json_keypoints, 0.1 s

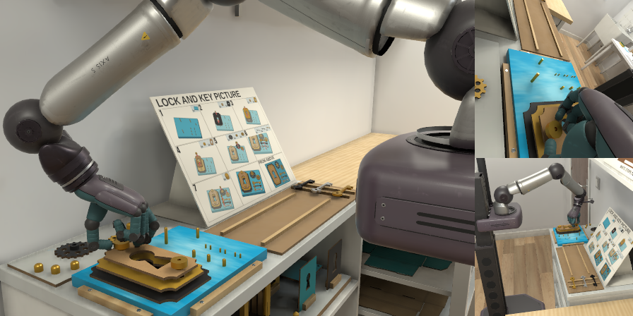R 527 117 45, 1 1 -100, -64 -77 -1, 18, tips 17 24 106, 17 70 108, 7 44 74, -10 41 65, -22 40 58. Base. Camera 7 582 346, 53 -82 -22, -84 -55 0
{"arm": {"points": [525.9, 116.5, 165.0, 538.7, 131.8, 45.2, 514.6, 102.6, 44.9], "thumb": [17.0, 23.9, 106.4], "index": [16.9, 69.8, 107.6], "middle": [6.7, 43.7, 73.6], "ring": [-9.9, 40.6, 65.4], "little": [-21.7, 39.7, 58.3]}, "base": [0.0, 0.0, 0.000]}

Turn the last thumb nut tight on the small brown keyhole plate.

{"arm": {"points": [528.2, 115.9, 166.3, 527.3, 135.1, 46.3, 527.9, 96.7, 46.3], "thumb": [17.0, 23.8, 106.4], "middle": [6.7, 43.5, 73.2], "ring": [-10.0, 40.4, 65.1], "little": [-21.6, 39.8, 58.1]}, "base": [0.2, 0.2, 0.000]}
